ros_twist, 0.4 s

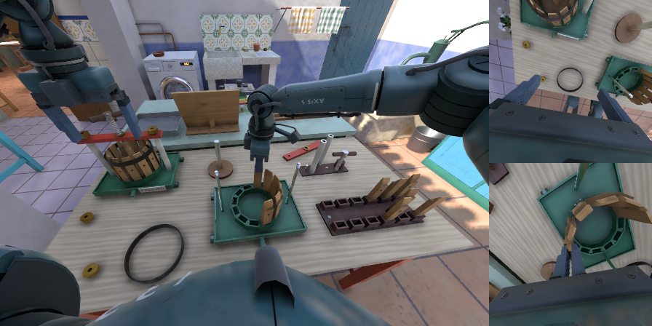R 480 10 151, 0 0 -100, -100 1 0, 6. L 369 337 319, -2 1 -100, 26 -96 -1, 110. Base. Head 7 43. Camera 112 10 510, 73 9 -68, 12 -99 0

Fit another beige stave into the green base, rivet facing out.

right_twist: {linear: {x: 0.000, y: 0.000, z: -0.024}, angular: {x: 0.00, y: 0.00, z: 0.00}}
right_gripper: {position: 0.000}
left_twist: {linear: {x: 0.000, y: 0.000, z: 0.000}, angular: {x: 0.00, y: 0.00, z: 0.00}}
left_gripper: {position: 0.110}
cmd_vel: {linear: {x: 0.000, y: 0.000}, angular: {z: 0.000}}
head: {pan: 0.00, tilt: 0.00}
